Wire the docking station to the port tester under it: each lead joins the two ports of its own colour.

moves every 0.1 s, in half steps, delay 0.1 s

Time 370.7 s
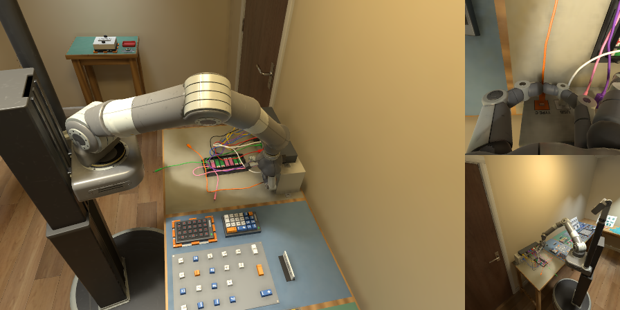C543 R551714444504599513475489596000t500490659i530627655m500509662r470626656e493582384

hold
hold
R504498500
hold
hold
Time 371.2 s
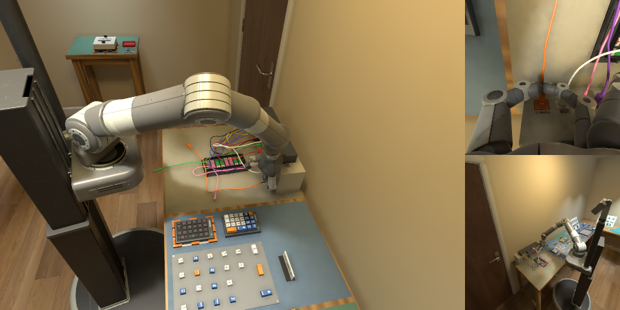C543 R551714444504599513475489596000t500490659i530627655m500509662r470626656e493582384

hold
hold
R508494503
R511492505501498498500
R513488506502496497500
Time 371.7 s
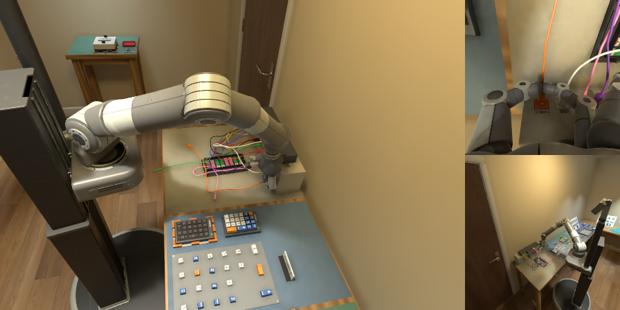C543 R551714444504599513475489596000t500490659i530627655m500509662r470626656e493582384

R516486505500496496500
R522486507500496496500
R530486509
R532488509
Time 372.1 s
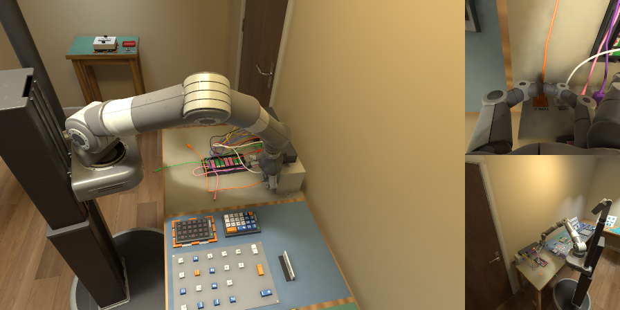C543 R551713445504599513473489596000t500489660i530627655m500509662r470626655e493582384

R537488509
hold
hold
hold
R526492507500498496500t500504495i500498502m500485489r500499501
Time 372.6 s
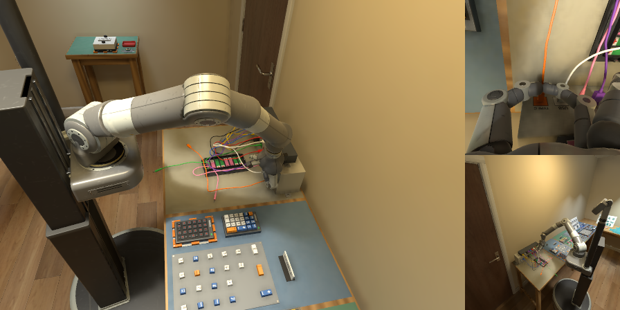C543 R552713445503599513473488596000t500489660i530627655m500509662r470626655e493583384

R518494505t500492498m500507497
R508496503501500498500t500491498m500509497
R499496497t500492498m500510498
R494488494m500504501
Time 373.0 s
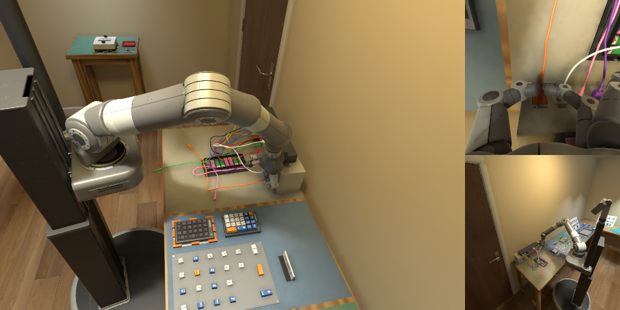C543 R552712445504599513473488596007t500484657i530625657m500514659r470625656e493582384

R490470489499500502500m500500501e485484486
R484448485t500501501m500498502
R479432484t500503502m500498501
R472424480t500503501
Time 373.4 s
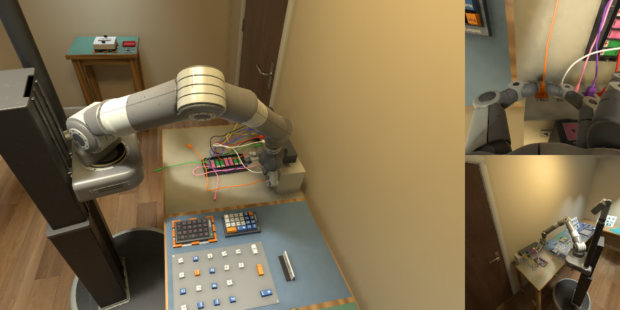C543 R549704442504599513473489596012t500480657i530625657m500516660r470625656e489577381

R465422480500498500500
R453426492502490501500
R443438509501480503500
R433470535498464503500e479476499
